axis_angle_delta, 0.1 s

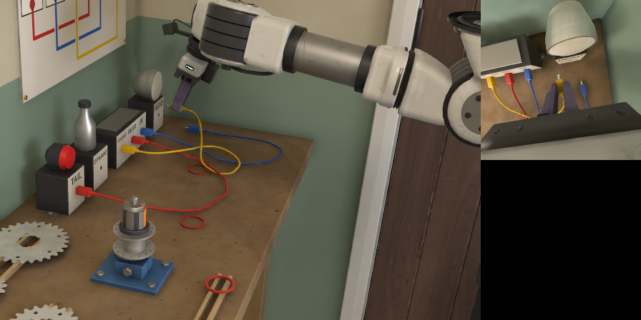R 752 -418 80, 34 -3 -94, -8 -100 0, 12. Base. Camera 453 935 586, 11 -90 -41, -99 -15 8

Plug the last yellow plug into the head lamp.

position: 0.5 -1.8 -2.8; rotation: -0.44 -0.38 -0.81 0.9; gripper: 0.0
base: 0.0 0.0 0.0
